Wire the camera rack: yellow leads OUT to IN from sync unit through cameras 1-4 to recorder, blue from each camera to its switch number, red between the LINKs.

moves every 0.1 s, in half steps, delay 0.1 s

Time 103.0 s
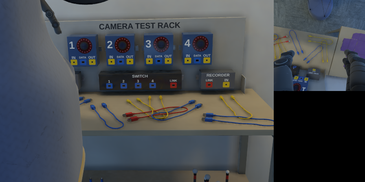C517 R404530545500600499400500493153t500408677i515590678m485590678e505414513

R497498497
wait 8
R499498498t500501500i500499500m500499500
R499502498t500509500i500491500m500491500
R499508496t500512500i500488500m500488500
R497506497t500511499i500489499m500489499
Rt500508499i500490499m500490499
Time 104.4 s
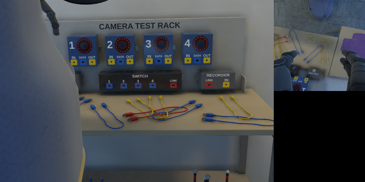C517 R404531545500600499400500493139t500418677i515580679m485580679e505414513

Rt500507500i500489500m500489500
R499498496t500506500i500488500m500488500
Rt500506500i500488500m500488500
Rt500507500i500488500m500488500
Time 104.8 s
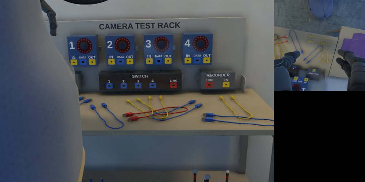C517 R404531545500600499400500493116t500427677i515566678m485566678e505415513

R497496497t500508500i500488500m500488500
R496496495t500508500i500488500m500488500
Rt500509500i500488498m500488498
Rt500509500i500488492m500488492
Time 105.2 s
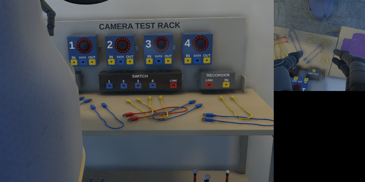C517 R404531545500600499400500493093t500437677i515552678m485552678e505415513

Rt500510500i500488487m500488487
Rt500510500i500488485m500488485
Rt500510498i500489490m500489490
Rt500512490i500489495m500489495
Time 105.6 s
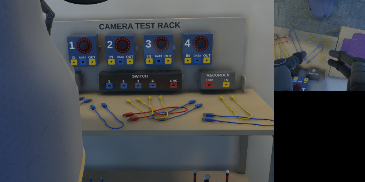C517 R404531545500600499400500493064t500448677i515535663m485535663e505415513

Rt500512485i500491498m500491498
Rt500511485
Rt500510491i500496500m500496500
Rt500508496i500498500m500498500
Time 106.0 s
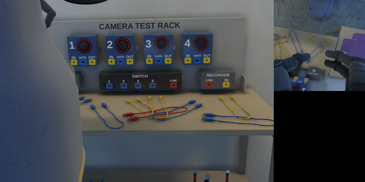C517 R404531545500600499400500493039t500464661i515525660m485525660e505415513

Rt500507499
Rt500505500
Rt500504500
R496500500t500504499i500498499m500498499
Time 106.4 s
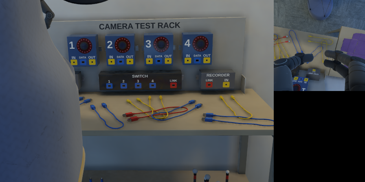C517 R404531545500600499400500493029t500472659i515524660m485524660e505415513

R492516514t500501500i500499500m500499500
R486538531t500504498i500495498m500495498
R479564551503498501500t500502500i500499500m500499500
R475580568504496500500t500503499i500498499m500498499e461552532
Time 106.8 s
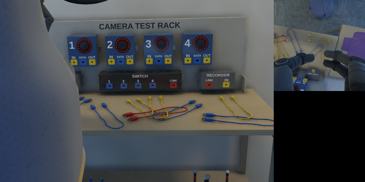C517 R402537549500600499400499493023t500476657i515521659m485521659e503418516

R473588573505494502500t500500501i500502501m500502501e457556534
R472588576506494504500e461562532
R473588573508492503500e463566532
R475590572508492503500e462568530
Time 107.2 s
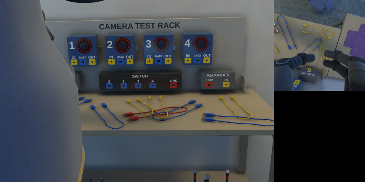C517 R397556566498600501401498489023t500477658i515522660m485522660e494429522

R473590575508492505500e460570529
R472590576508492505500e463574525
R472590576508492505500e456576524
R472590576508492505500e457578521
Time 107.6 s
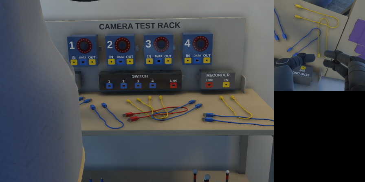C517 R391576582495600505402496483023t500477658i515522660m485522660e485443528

R475588574510492505500e453576518
R476590571508492503500
R480592564508494503500
R484588551506496504500
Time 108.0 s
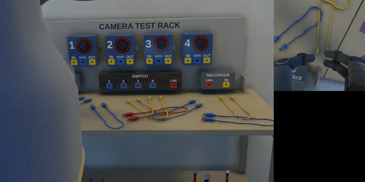C517 R385596598492599508403494477023t500477658i515522660m485522660e474458532

R493572533505498502500
R496552517e477544502
R498524505
hold
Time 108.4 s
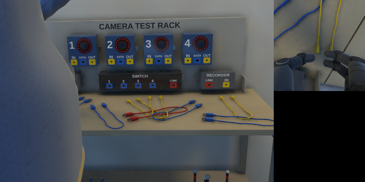C517 R384610605491599510403493476023t500477658i515522660m485522660e468471533

hold
hold
hold
R499500498
R500504496
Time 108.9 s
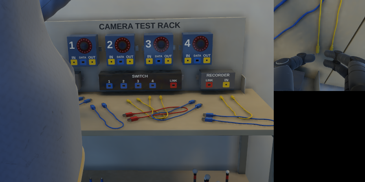C517 R384610605490599510403493476023t500477658i515522660m485522660e468472533

R502506493
R503506490500502500500
R503504492
R502506493
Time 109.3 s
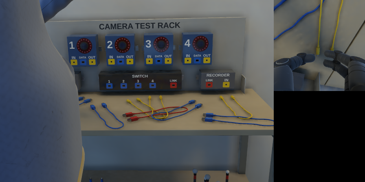C517 R385612604491599510403493476023t500477658i515522660m485522660e468473533

R502506493
R501506491
R502506493
R501506491500502500500
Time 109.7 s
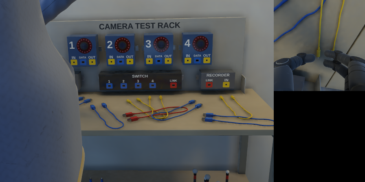C517 R385614603491599510403493476023t500477658i515522660m485522660e469474534

R501506491
R501506491
R502506493
R500508496
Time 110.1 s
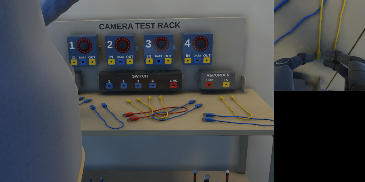C517 R386616602491599510403493477023t500477658i515522660m485522660e470475534

R499508498
R497506497
R497506497
R499506498
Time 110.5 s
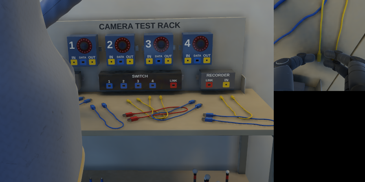C517 R386618601491599510403493477023t500477658i515522660m485522660e470476534

R499506498
R499506498
R499506498
R499506498
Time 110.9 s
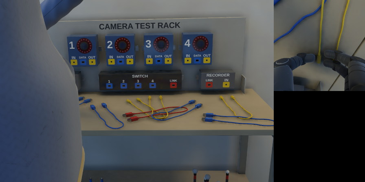C517 R386620601491599510403493477023t500477658i515522660m485522660e470478534

R499506498
R499508498
R499496498
Ri500500501
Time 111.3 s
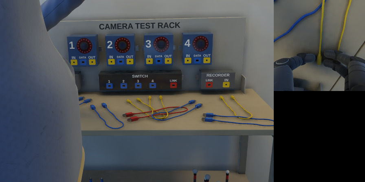C517 R386621601490599510403493477023t500477658i515522659m485522660e470479534

hold
hold
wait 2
R499496496t500502500i500497500m500498500
R500494494t500505500i500495500m500495500
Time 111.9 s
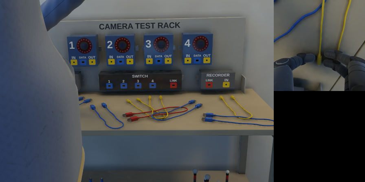C517 R386621601490599510403493477024t500476658i515522660m485522660e470479534

Ri500495500
R499496496t500504500i500495500m500495500
Rt500503500i500495500m500495500
Rt500503500i500495500m500495500
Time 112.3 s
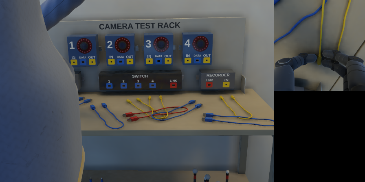C517 R386620601490599510403493477014t500481658i515517660m485518660e471478534

Rt500503500i500495500m500495500
Rt500504500i500495500m500495500
Rt500504500i500495500m500495500
Rt500500499i500499500m500499500
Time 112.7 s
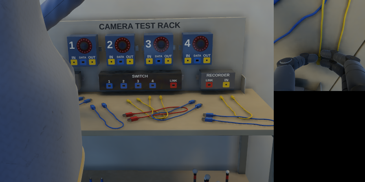C517 R386620601491599510403493477005t500484659i515511660m485512660e470478534

Rt500507495i500494496m500493496
Rt500515491i500488493m500487493
Rt500519488i500484491m500483490
hold
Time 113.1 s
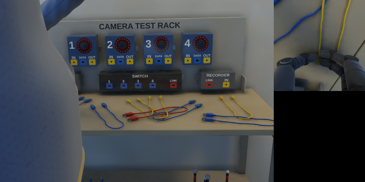C517 R386620601491599510403493477004t500485659i515509660m485512661e470478534

Rt500520487i500485491
R499480498m500482490
R501454497
R512424497501510497500
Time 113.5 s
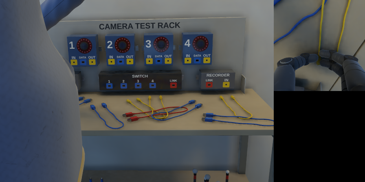C517 R386619601491599510403493477003t500485659i515508660m485512661e471478534

R528404495502520495500e520442496
R558418495502528493500e533446496
R581448494501532491500
R580498507501526491500
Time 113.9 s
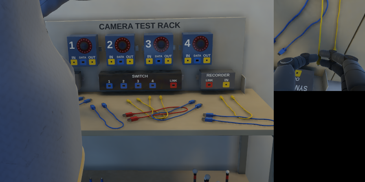C517 R393603600495599513401496489003t500485660i515508660m485512661e478465533

R556536528500514496500
R528546545
R510530552499502498500
R502512544e460524503
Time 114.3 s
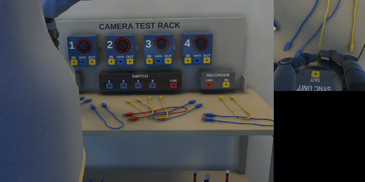C517 R406607606500599513400499502003t500485660i515508660m485512661e482469533

R501502530
R500494517
hold
hold
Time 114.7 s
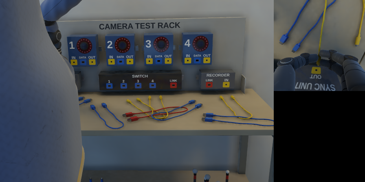C517 R406609613500599513400500502003t500485660i515508660m485512661e477472534

hold
hold
R500498504
R502498510
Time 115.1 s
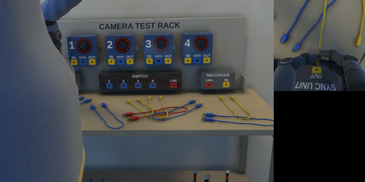C517 R407609613500599513400500502003t500485660i515508660m485512661e477472534

R504498511
R504498511
R503498512
R502498510e492522501
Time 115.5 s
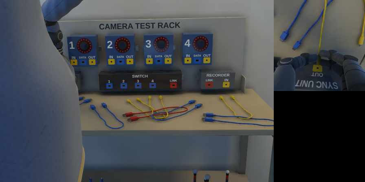C517 R408609616500599513400500502003t500485660i515508660m485512661e476473534

R500496506e496528501
R500498506e499530503
R498498505
R500498504
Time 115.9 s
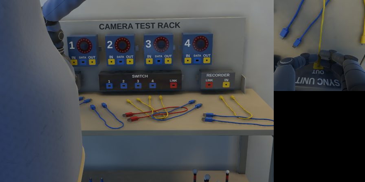C517 R408609618500599513400500502003t500485660i515508660m485512661e476476534

R498496507
R499496509
hold
R500498504
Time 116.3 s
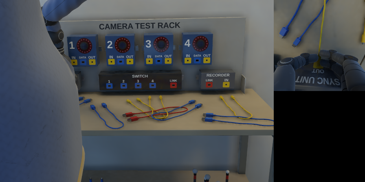C517 R408609619500599513400500502003t500485659i515509661m485512661e476477534

hold
hold
R498498507
R500498511
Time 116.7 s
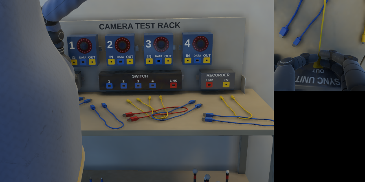C517 R408609619500599513400500502003t500485659i515509661m485512661e476477534

R501498513
R500498511
R501498513
R500498517
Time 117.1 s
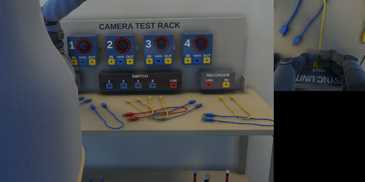C517 R408609620500599513400500502003t500485659i515509661m485512661e474478534

hold
hold
R500496504
R500496496
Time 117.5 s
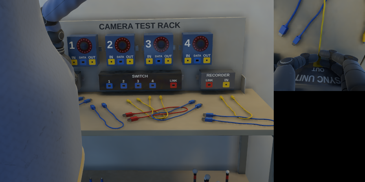C517 R408609621500599513400500502002t500485659i515508660m485512661e474478534

R500498494
hold
hold
Ri500485491
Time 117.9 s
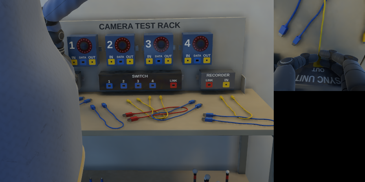C517 R408609621500599513400500502002t500485659i515508660m485512661e475477534

Rt500513491i500492494m500489493
Rt500500496i500505498m500501497
Rt500491500i500514500m500510499
Rt500488501i500515500m500512499
Rt500490501
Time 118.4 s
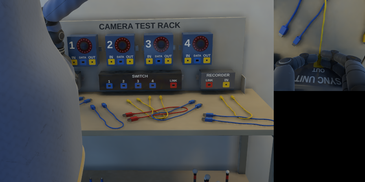C517 R408609620500599513400500502013t500481658i515516659m485517660e475477534

Rt500496500i500505501m500505500
Rm500501500
hold
hold
Ri500499500
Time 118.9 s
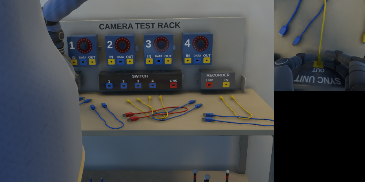C517 R408609620500599513400500502027t500475659i515524660m485524660e475477534

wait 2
R497474488
R497454471
R497452437e540462497
R503468404e558460495
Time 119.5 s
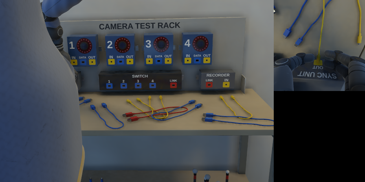C517 R408604616500599514400500503027t500475659i515523660m485524660e478474534

R527478399498496501500
R557486409499490503500
R587492436498482505500
R605498457496476506500e617484476
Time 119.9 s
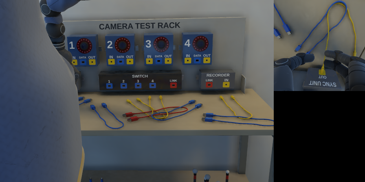C517 R416600597498599515400499497027t500475659i515523660m485524660e496465532

R615498470496472506500
R615498475496470506500
R615500476494470507500
R610504479496472506500e601500461
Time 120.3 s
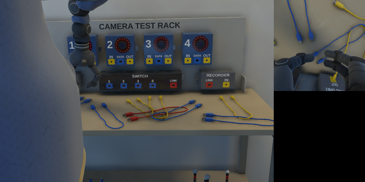C517 R440600591491599511403494477027t500475659i515523660m485524660e523461525

R600520480498478505500e579508467
R579536482497484503500e563536475
R545544489e542560488
R516542496498498501500
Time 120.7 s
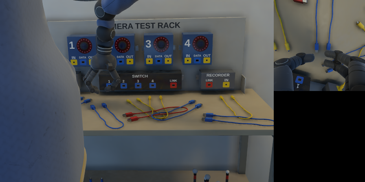C517 R460605587486599508408490463027t500475659i515523660m485524660e541463517

R499526498
hold
R497494497502500499500
hold
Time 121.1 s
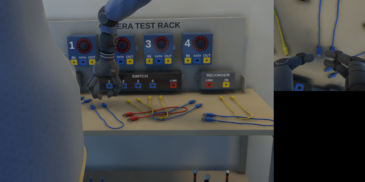C517 R461610587486599507408489462027t500475659i515523660m485524660e544470517

hold
hold
hold
R498496501
hold
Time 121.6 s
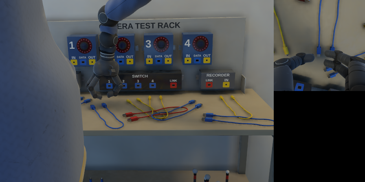C517 R461610587486599507408490462027t500475659i515523660m485524660e544470517

R497496499
hold
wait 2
R499498496
R499502496
